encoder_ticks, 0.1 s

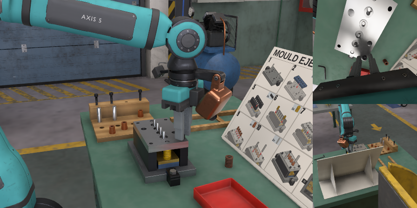R joints 10 -21 125 0 76 41, 426 -66 102, 1 0 -100, 78 63 0, 21. Camera 171 -744 431, 26 91 -34, 96 -27 -1
2165,1805,3469,2049,2914,2509,21

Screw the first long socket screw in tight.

2165,1804,3469,2050,2914,2123,21
